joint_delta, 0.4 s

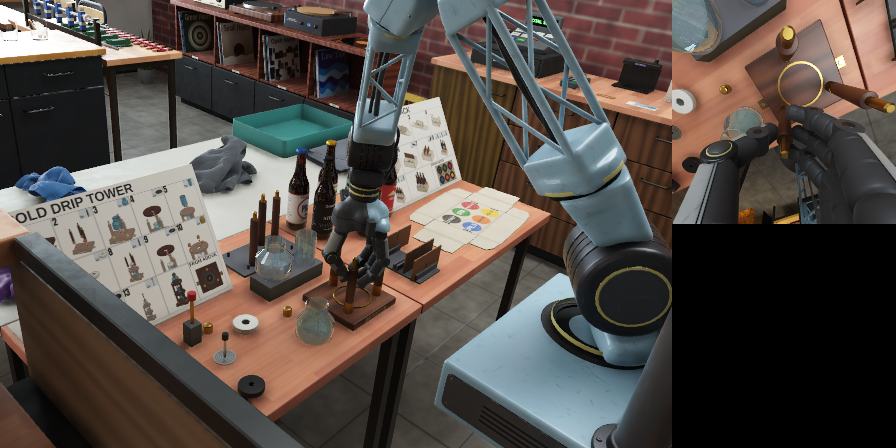R joints -33 35 -43 129 48 32 72, 549 -30 122, 0 0 -100, -49 -87 0, 15, tips 0 -19 175, 30 10 176, 0 19 178, -30 11 176. Torso joints 505. Base. Camera -95 791 772, 58 -67 -46, -72 -69 10

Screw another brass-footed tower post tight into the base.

R436543417500577547782485t500508497i500500500m500492498r500500500 B500500500
